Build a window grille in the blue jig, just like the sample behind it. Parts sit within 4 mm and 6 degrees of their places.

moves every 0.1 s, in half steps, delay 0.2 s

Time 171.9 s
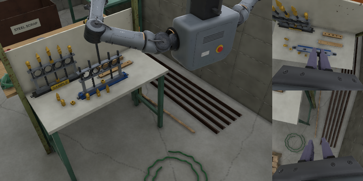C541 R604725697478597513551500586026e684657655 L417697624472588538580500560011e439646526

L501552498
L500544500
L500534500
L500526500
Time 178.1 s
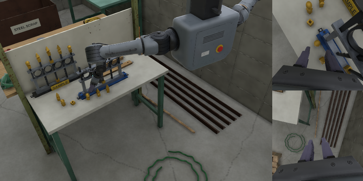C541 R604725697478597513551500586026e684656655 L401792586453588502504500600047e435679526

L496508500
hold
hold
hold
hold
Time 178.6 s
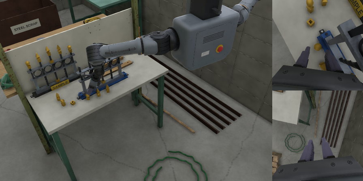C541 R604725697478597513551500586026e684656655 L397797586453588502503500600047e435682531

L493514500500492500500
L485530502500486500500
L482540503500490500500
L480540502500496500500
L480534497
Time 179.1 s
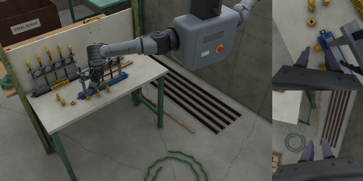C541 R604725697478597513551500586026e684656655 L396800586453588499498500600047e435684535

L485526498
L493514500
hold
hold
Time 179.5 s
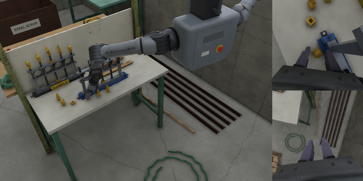C541 R604725697478597513551500586026e684656655 L392808586453588498496500600047e436688540

L500498500500498500460
L500500500500498500460
L500500500500500500460
hold
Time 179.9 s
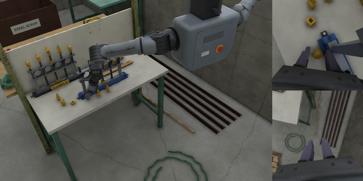C541 R604725697478597513551500586026e684656655 L392808586453588498495500600047e436689541

L500500500500500500465
hold
hold
hold
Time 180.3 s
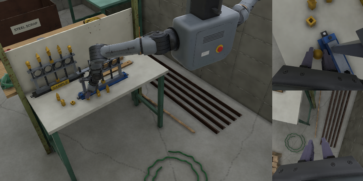C541 R604725697478597513551500586026e684656655 L392808586453588498495500600028e436689541

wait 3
L500478500
L504452500
L516428500500502500500
L531414503499504502500
L549410509500516500500
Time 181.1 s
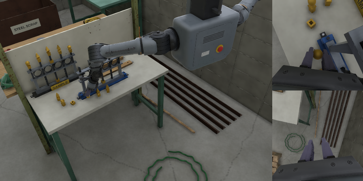C541 R604725697478597513551500586026e684656655 L393801586453588498495500600028e435686538

L557412514500528500500
L561414519500532500500
L565418524500532500500
L565418532500532500500
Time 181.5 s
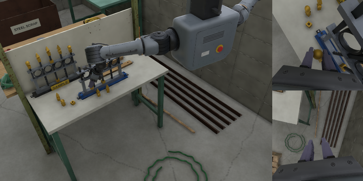C541 R604725697478597513551500586026e684656655 L404782588453588505510500599028e435679524

L561418538500534500500
L558420543498534499500
L555422548498532499500
L554422554500532500500
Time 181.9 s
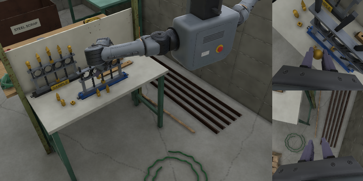C541 R604725697478597513551500586026e684656655 L418763595456588517535500594028e437675516

L552424560500534500500e496472530
L551428566500534500500e491470546
L548432574500532500500e492474551
L548444579500532500500e494472560
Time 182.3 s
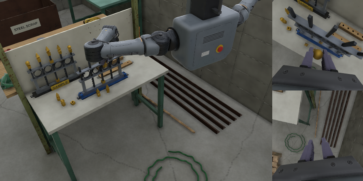C541 R604725697478597513551500586026e684656655 L430746608462588527558500582028e436671519

L546450586500532500500
L542462592500528500500
L542476596500522500500
L536496595
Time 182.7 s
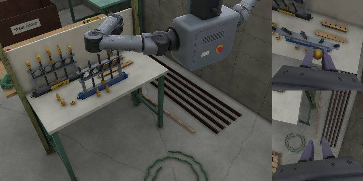C541 R604725697478597513551500586026e684656655 L441734626469588535576500566028e435665533

L531514587
L520530559
L509534531
L501524510
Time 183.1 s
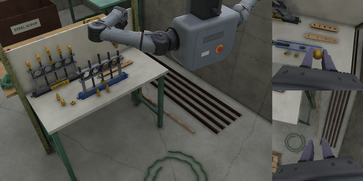C541 R604725697478597513551500586026e684656655 L449735645472589537580500560028e437661553

hold
hold
L500498500
L500500500
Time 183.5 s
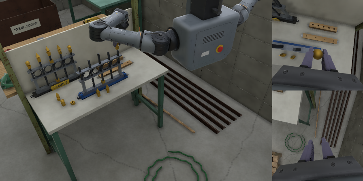C541 R604725697478597513551500586026e684656655 L449739648472588537580500560028e437663558

L500506500501496498500
L500514500501492498500
L500518500498494499500e503500511
L500518500498496499500e502500508
L500518500e501504503
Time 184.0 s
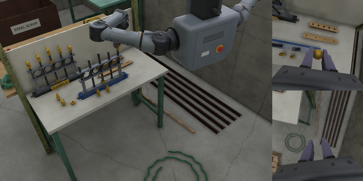C541 R604725697478597513551500586026e684656655 L449741648471589537578499562028e438664558

L498522499
L500520500
L500518500
hold
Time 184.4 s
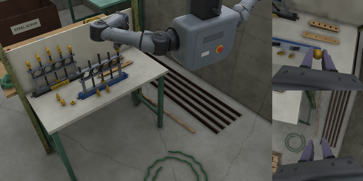C541 R604725697478597513551500586026e684657655 L449745648471589536577499564028e438665560

hold
hold
L498502499500500500516
hold
hold
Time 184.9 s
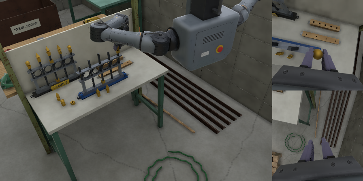C541 R604725697478597513551500586026e684657655 L449748648471589536577499564028e438666560

hold
hold
hold
hold
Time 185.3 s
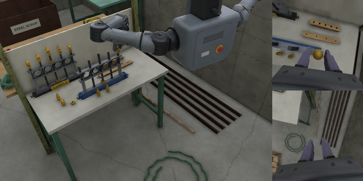C541 R604725697478597513551500586026e684657655 L449748648471589536577499564044e438666560

hold
L509476489500496500500
L517454473498488499497
L516448447497478498500e503452488
L515458422496470495500e506432478
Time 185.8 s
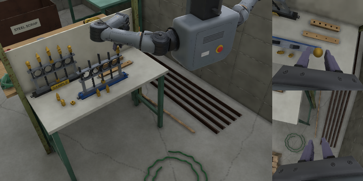C541 R604725697478597513551500586026e684657655 L450744646470589535575499566044e438665559

L505478404494466494500e504438463
L490504398494464494500e500458453
L477532404494462494500e493494454
L469556420495464492500e488522458
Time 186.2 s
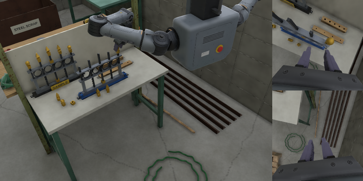C541 R604725697478597513551500586026e684656655 L451738625466591524556499583041e438652551

L466576441495464492500e489536477
L462588458497464493500e491542495
L465596469497464493500e492546505
L467598477497464493500
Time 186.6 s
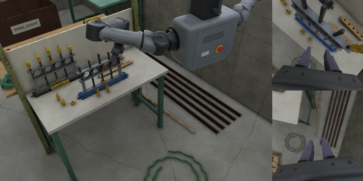C541 R604725697478597513551500586026e684656655 L445751612466593513534499594041e436656545

L467598485499466495500
L468598487501466494500e497556517
L470598488500464493500e501558517
L473596491500466493500e503552523
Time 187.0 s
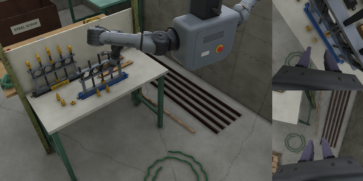C541 R604725697478597513551500586026e684656655 L437773608469595502507500600041e435666549

L480578495503472495500e505536522
L487558494502480497500
L492530498501490498500
L497508501
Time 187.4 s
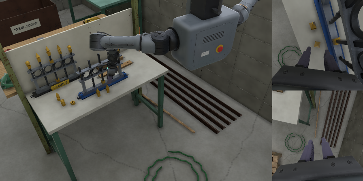C541 R604725697478597513551500586026e684656655 L432792606474596495483500599041e436678553

hold
hold
hold
L497516501e501516498
L494532499e502530497
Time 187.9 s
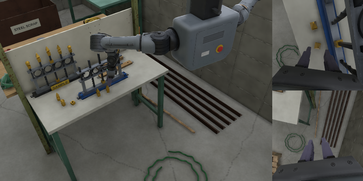C541 R604725697478597513551500586026e684656655 L431795606474597495480500598041e436680555

L490540496
L489540498
L489542498
L489542498
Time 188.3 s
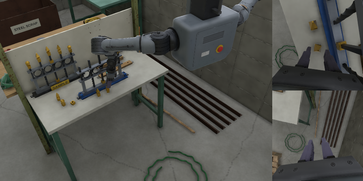C541 R604725697478597513551500586026e684657655 L429802605474597495480500598041e437684555

L492534498
L495524497
L496512500
hold
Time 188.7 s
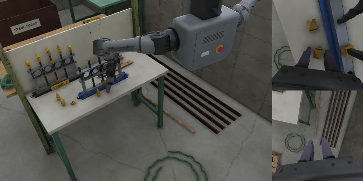C541 R604725697478597513551500586026e684656655 L428810605474597495480500598041e438689557

L500500500
L500500500500500500460
L500500500500500500460
L500500500500500500460
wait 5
L500500500500500500471
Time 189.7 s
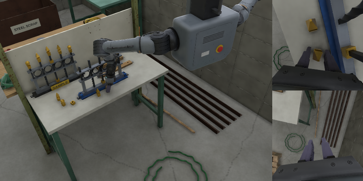C541 R604725697478597513551500586026e684656655 L427811605474597495480500598041e438690557

hold
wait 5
L500478500500504500500
L500454500500508500500
L499428502500518500500
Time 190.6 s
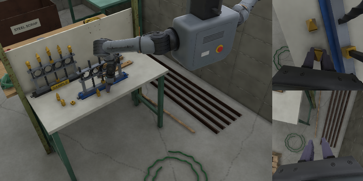C541 R604725697478597513551500586026e684656655 L427811605474597495480500598023e438690557

L501408503500528500500
L504398500498534499500e486442449
L506396501498536499500e489446449
L508396502500536500500e496456446
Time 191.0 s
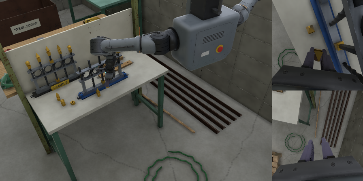C541 R604725697478597513551500586026e684657655 L427796605474596499494499600023e436682550

L506398501500534500500e498460450
L502398504500534500500e500466453
L496398507498536499500
L489398510498536499500
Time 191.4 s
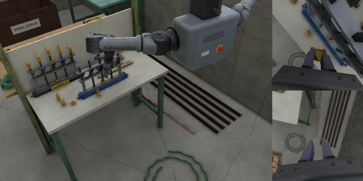C541 R604725697478597513551500586026e684656655 L429773605475597506522500598023e434671538

L482398510500536500500
L470402510500534500500
L456410511500534500500
L438424514500536500500
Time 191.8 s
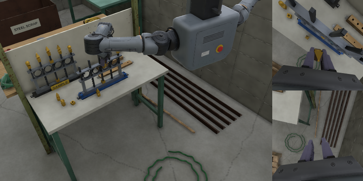C541 R604725697478597513551500586026e684656655 L427750607477597513548500588023e435666528

L423442514500536500500
L418470511499532502500e501484505
L424496510501528503500
L446518507502520501500
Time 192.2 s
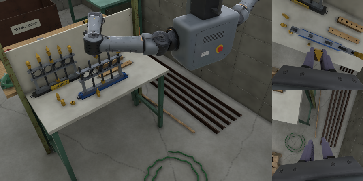C541 R604725697478597513551500586026e684656655 L414733610482597518570499572023e435663526

L470532503500512500500
L487522502
L497506501
L500500500
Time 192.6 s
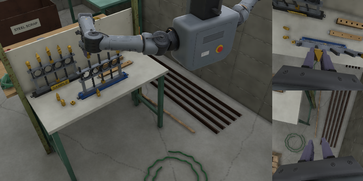C541 R604725697478597513551500586026e684657655 L402736611485597521580500560023e435663528

hold
L500500500
L500508500
L502516501
L502518501
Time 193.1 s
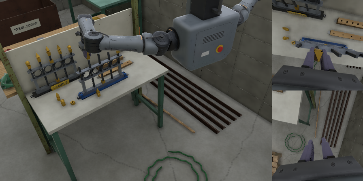C541 R604725697478597513551500586026e684657655 L401737612485597521580500560023e435663528

L500518500
L500520500
L500520500
L500518500
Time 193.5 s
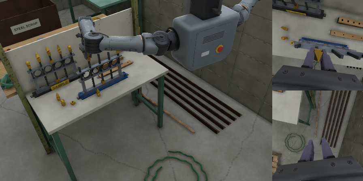C541 R604725697478597513551500586026e684657655 L402741612485597521580500560023e435664529

L500516500
L500508500
hold
hold
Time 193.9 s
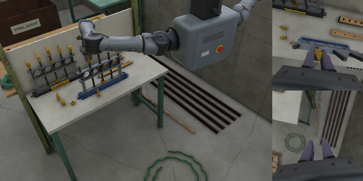C541 R604725697478597513551500586026e684657655 L402745612485597521580500560023e435665529

L500502500500500500515
hold
hold
hold
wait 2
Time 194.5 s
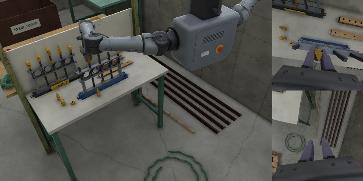C541 R604725697478597513551500586026e684657655 L402746612485597521580500560023e435665529

hold
hold
L504474493
L508446486500500500505
L512430477
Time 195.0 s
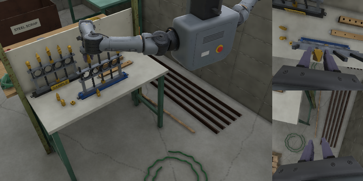C541 R604725697478597513551500586026e684657655 L402745612485597521580500560038e435665528

L515430467
L513454459500498500500
L509490451498496499500
L504528444498492499500
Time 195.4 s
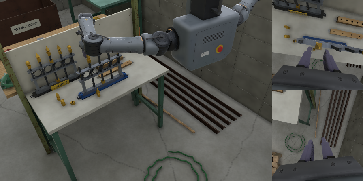C541 R604725697478597513551500586026e684657655 L404732607484596521580500560038e436664523

L498558438500490500500
L496576434500488500500
L493580435500486500500
L488580436500486500500
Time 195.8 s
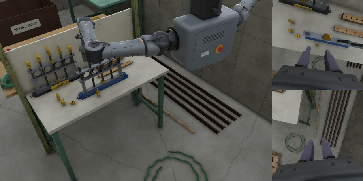C541 R604725697478597513551500586026e684657655 L405739593483597520576500565043e439671509

L483580436500486500500
L476578436500486500500
L468578441500488500500
L455578451500488500500
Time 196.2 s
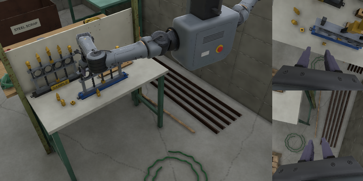C541 R604725697478597513551500586026e684657655 L402754580482597518570500572043e442676501

L445578464500486500500
L436574482502488501500
L429572497502490501500
L429572508
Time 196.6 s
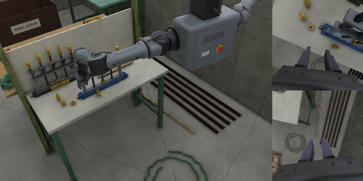C541 R604725697478597513551500586026e684657655 L392772569480597516562500579043e442677500

L430574518
L437578522
L447578526e491554595
L464570520e499562574
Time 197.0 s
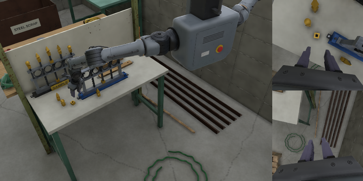C541 R603725697478597513551500586026e684656655 L377789570480597515558500581043e436678518

L480556514e505552553
L490530508
hold
hold
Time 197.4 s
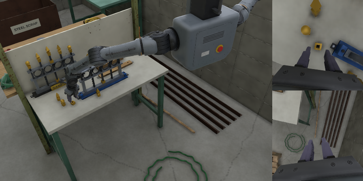C541 R604725697478597513551500586026e684656655 L368804574480597515558500581043e436690535

hold
L495520504500498500500
L491540506500496500500
L495542509
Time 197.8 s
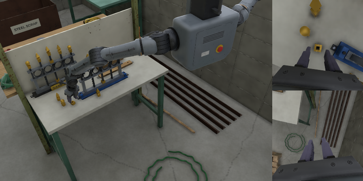C541 R604725697478597513551500586026e684656655 L368805574479597515558500581043e436691536

L496532507
L496516502
hold
hold
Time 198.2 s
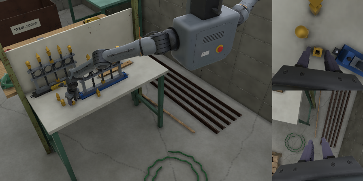C541 R604725697478597513551500586026e684656655 L366813576479597515557499582043e439699543

L500500500499500502460
L500500500500500500460
L500500500500500500460
L500500500500500500460
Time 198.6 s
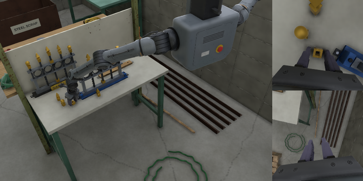C541 R604725697478597513551500586026e684656655 L366814576479597515557500582043e439700544

hold
hold
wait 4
L499478502
L499450502
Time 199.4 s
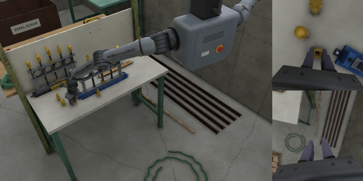C541 R604725697478597513551500586026e684656655 L366814576479597515557500582025e439700544

L498422503500504500500
L501406510500508500500
L504398516500510500500
L505396522498510499500
